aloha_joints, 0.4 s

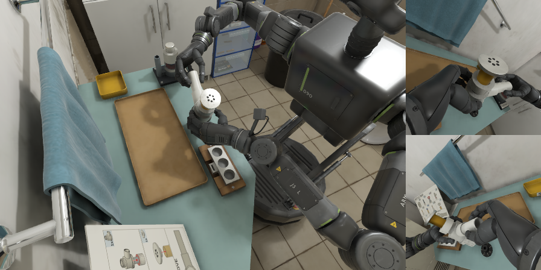R joints 131 114 -111 139 101 -28 61, 416 -269 911, 27 89 -38, 96 -29 -1, 26, tips 16 24 124, 23 64 125, 4 66 125, -10 43 56, -22 41 51. L joints 84 25 -80 116 29 -27 124, 445 -169 875, -28 -92 -26, -96 29 0, 54, tips 12 -12 124, 21 -82 125, 4 -81 125, -13 -75 121, -27 -87 110. Torso joints 122. Base. Camera 714 182 1392, -35 -45 -82, -82 57 4
[1.459, 0.443, -1.402, 2.026, 0.511, -0.479, 2.169, 0.57, 0.012, -0.012, 0.124, 0.021, -0.082, 0.125, 0.004, -0.081, 0.125, -0.013, -0.075, 0.121, -0.027, -0.087, 0.110, 2.290, 1.984, -1.942, 2.420, 1.755, -0.497, 1.064, 0.28, 0.016, 0.024, 0.124, 0.023, 0.064, 0.125, 0.004, 0.066, 0.125, -0.010, 0.043, 0.056, -0.022, 0.041, 0.051, 0.122, 0.000, 0.000, 0.000]

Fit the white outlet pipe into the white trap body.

[1.461, 0.446, -1.404, 2.026, 0.515, -0.475, 2.168, 0.41, 0.014, -0.054, 0.112, 0.020, -0.059, 0.120, 0.004, -0.067, 0.122, -0.012, -0.070, 0.120, -0.027, -0.088, 0.110, 2.297, 1.994, -1.934, 2.412, 1.785, -0.513, 1.038, 0.41, 0.016, 0.016, 0.123, 0.023, 0.075, 0.125, 0.004, 0.075, 0.125, -0.010, 0.041, 0.059, -0.021, 0.041, 0.052, 0.122, 0.000, 0.000, 0.000]
